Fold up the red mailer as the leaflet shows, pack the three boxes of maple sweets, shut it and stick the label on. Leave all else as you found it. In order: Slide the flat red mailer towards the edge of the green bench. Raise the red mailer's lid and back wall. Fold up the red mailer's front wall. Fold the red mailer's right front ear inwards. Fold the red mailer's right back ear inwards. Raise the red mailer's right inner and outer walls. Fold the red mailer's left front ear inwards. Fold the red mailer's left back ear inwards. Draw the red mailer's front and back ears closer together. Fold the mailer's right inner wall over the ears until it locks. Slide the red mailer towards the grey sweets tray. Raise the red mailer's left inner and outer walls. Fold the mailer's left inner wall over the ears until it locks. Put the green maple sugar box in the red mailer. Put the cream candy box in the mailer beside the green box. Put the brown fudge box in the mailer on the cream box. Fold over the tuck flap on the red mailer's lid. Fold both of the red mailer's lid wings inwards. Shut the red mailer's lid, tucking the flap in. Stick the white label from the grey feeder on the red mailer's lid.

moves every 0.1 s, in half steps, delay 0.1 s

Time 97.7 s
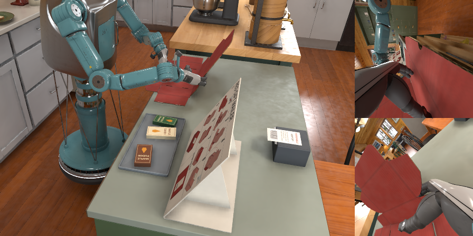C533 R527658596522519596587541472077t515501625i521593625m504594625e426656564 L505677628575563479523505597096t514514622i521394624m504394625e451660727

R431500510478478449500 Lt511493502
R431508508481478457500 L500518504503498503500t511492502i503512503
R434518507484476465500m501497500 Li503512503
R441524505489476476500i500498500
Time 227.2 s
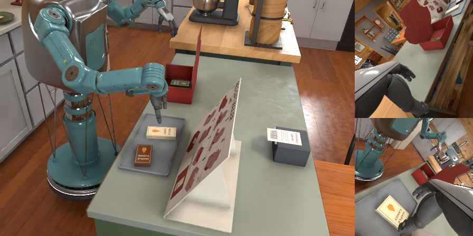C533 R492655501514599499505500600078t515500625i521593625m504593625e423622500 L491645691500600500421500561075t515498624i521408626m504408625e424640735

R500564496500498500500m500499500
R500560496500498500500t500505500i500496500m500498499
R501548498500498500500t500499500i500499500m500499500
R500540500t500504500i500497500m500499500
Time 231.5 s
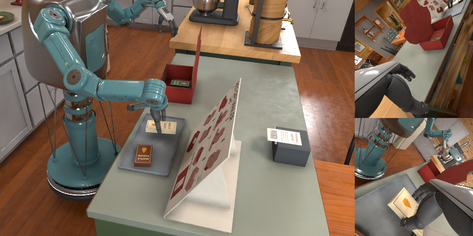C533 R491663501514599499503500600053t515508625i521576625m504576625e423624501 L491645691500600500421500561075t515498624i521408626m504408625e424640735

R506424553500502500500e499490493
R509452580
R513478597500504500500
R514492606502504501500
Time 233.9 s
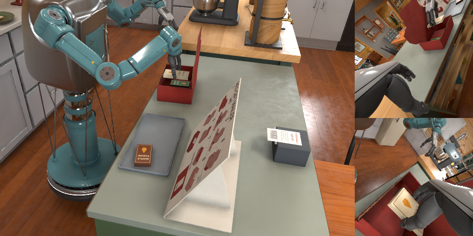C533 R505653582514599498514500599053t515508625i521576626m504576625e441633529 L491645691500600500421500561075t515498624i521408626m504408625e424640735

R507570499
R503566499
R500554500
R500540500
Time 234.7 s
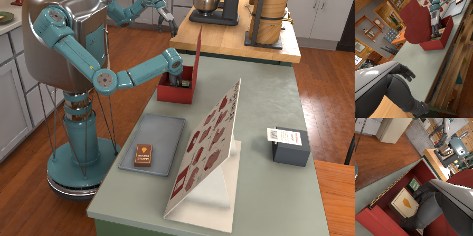C533 R507674582514599498514500599053t515508625i521576626m504576625e437641531 L491645691500600500421500561075t515498624i521408626m504408625e424640735

hold
R500498500500502500500
hold
hold
Rt501507500i500496500m500497500
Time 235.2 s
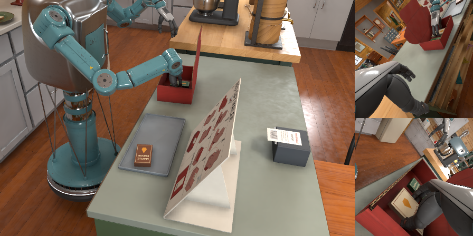C533 R507675582514599498515500599053t515508625i521576626m504576625e437642531 L491645691500600500421500561075t515498624i521408626m504408625e424640735

Rt500501500i500499500m500499500
Rt500499500i500501500m500501500
Rt500498500i500501500m500502500
Rt500498500i500502500m500503500
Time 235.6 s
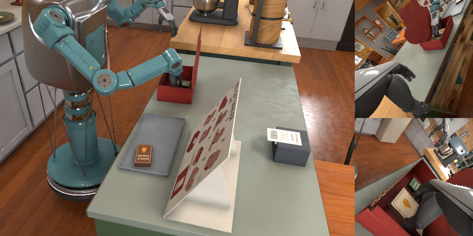C533 R507675582514599498515500599056t515506625i521577626m504577626e437642531 L491645691500600500421500561075t515498624i521408626m504408625e424640735

Rt500498500i500503500m500503500
Rt500496500i500510500m500509500
Rt500498500i500508500
Rt500500499
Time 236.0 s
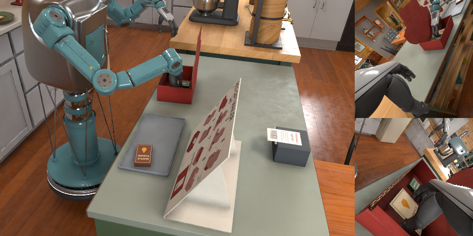C533 R507674582514599498515500599065t515503625i521584626m504584626e437641531 L491645691500600500421500561075t515498624i521408626m504408625e424640735

Rt500503500
Rt500503500
Rm501500499
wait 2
R500478500t500498500i500503500m500503500
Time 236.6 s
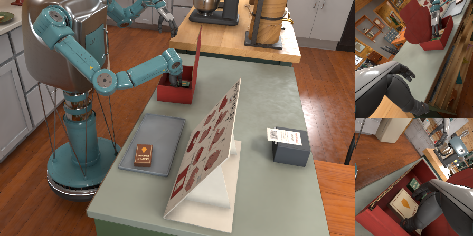C533 R507674582514599498515500599066t515506624i521587626m504587625e437641531 L491645691500600500421500561075t515498624i521408626m504408625e424640735

R498452499
R494428499
R487416501
R480406496500502500500
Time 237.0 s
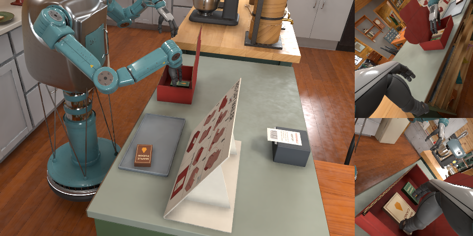C533 R506663582514599498515500599070t515504624i521589626m504590625e438639530 L491645691500600500421500561075t515498624i521408626m504408625e424640735

R477406482500510500500
R475434446502524501500
R477468412502540501500
R477492395500548500500
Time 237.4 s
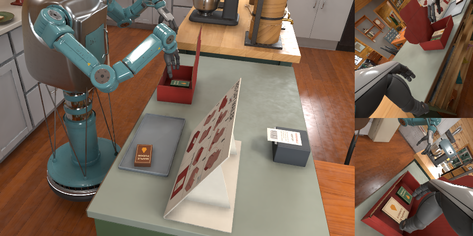C533 R501647574514599496527500596070t515504624i521589626m504590625e438634524 L491645691500600500421500561075t515498624i521408626m504408625e424640735

R479498391500550500500
R479500391499548502500
R479502391499548502500
R479502391500550500500
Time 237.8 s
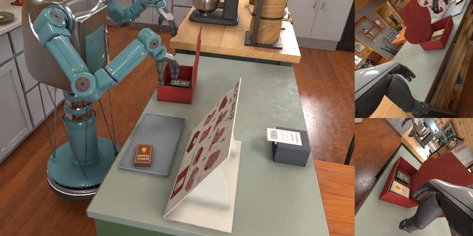C533 R496647551512599492559500581070t515504624i521589626m504590625e425636510 L491645691500600500421500561075t515498624i521408626m504408625e424640735

R479502391500550500500
R479500391500548500500
R481500392500548500500
R481500392500550500500
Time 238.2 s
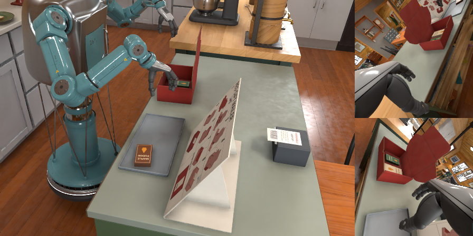C533 R491647528508599489584499554070t515504624i521589626m504590625e412635500 L491645691500600500421500561075t515498624i521408626m504408625e424640735

R479502391499550502500
R479502391499548502500
R480502389498546499500
R479508391498540499500
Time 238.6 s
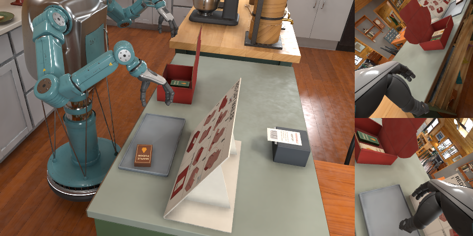C533 R486647505503599487598500521070t515504624i521589626m504590625e400632494 L491645691500600500421500561075t515498624i521408626m504408625e424640735

R479512391500532500500
R480520394500520500500
R481524396498510499500
R481526407497504501500
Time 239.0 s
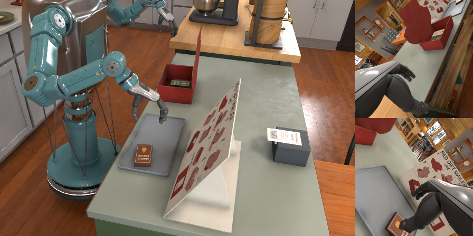C533 R482650482501599487600499501070t515504624i521589626m504590625e392629491 L491645691500600500421500561075t515498624i521408626m504408625e424640735

R485522424
R490512457
R497504486
R500500500500500500500
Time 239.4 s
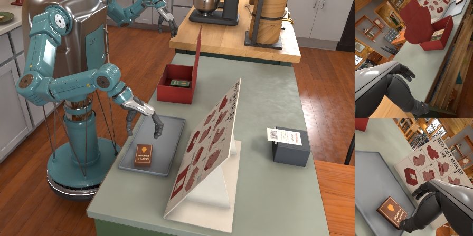C533 R479654469500599486600500500070t515504624i521589626m504590625e389627489 L491645691500600500421500561075t515498624i521408626m504408625e424640735

hold
hold
R499526502
R499550502
R497566503
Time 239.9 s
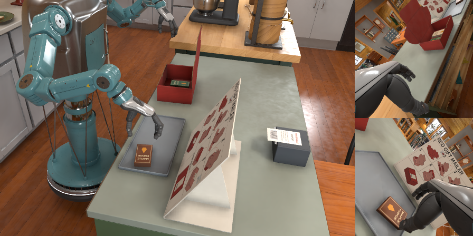C533 R479656469500599486600500500070t515504624i521589626m504590625e388628490 L491645691500600500421500561075t515498624i521408626m504408625e424640735

R497564503
R499554502e496528516
R500542500
R500538500
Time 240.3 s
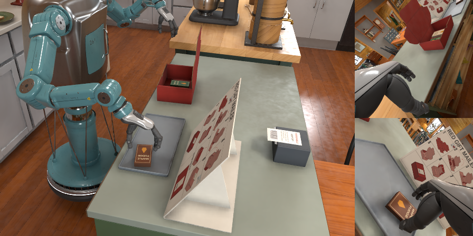C533 R478669469500599486600500500070t515504624i521589626m504590625e386633492 L491645691500600500421500561075t515498624i521408626m504408625e424640735

R500534500
R499520502
R499508502
R500500500
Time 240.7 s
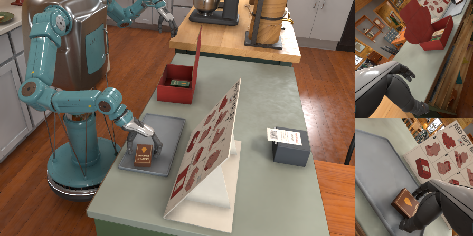C533 R478675469500599486600500500070t515504624i521589626m504590625e386636494 L491645691500600500421500561075t515498624i521408626m504408625e424640735

hold
hold
Rt500505500i500497500m500495500
hold
Rm500495500
